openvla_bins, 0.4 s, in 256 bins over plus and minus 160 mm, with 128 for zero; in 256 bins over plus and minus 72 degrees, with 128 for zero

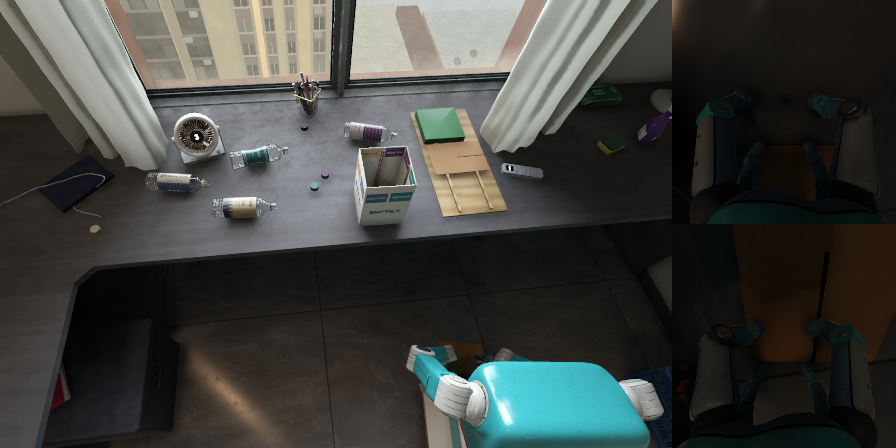R 712 696 1843, -13 49 86, 75 -52 41, 58, tips 0 -36 123, 36 0 123, 0 36 123, -36 0 123. L 479 679 1845, -4 50 87, -66 -67 35, 70, tips 0 42 123, 42 0 123, 0 -41 123, -42 0 123. Base. Camera 1930, 4 -50 -87

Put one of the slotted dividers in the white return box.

125 129 129 128 128 128 119 128 128 128 128 128 128 128 128 128 128 128 128 128 128 128 128 128 128 145 128 128 128 128 128 128 128 128 128 128 128 128 128 128 128
